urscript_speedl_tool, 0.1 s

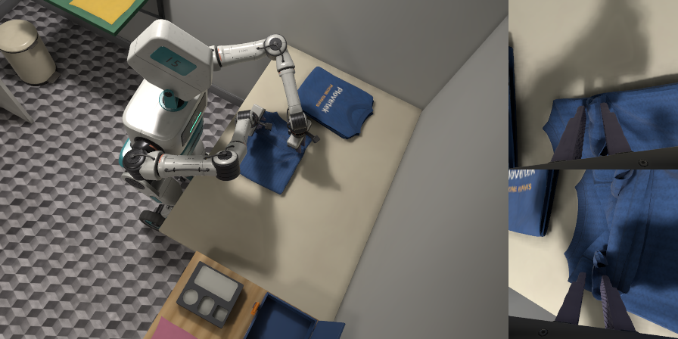R 176 1577 927, 33 84 44, -41 54 -73, 26. L 353 1581 812, 23 97 6, -48 17 -86, 26. Base. Camera 2405, 8 91 40, 100 -9 0

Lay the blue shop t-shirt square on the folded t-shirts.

speedl(in_tool([0.002, -0.002, 0.008, 0.09, -0.03, 0.02]), a=5) # right
rq_move(204) # right
speedl(in_tool([0.001, -0.011, -0.002, 0.00, 0.00, 0.00]), a=5) # left
rq_move(204) # left
set_base([0.000, 0.000, 0.00])
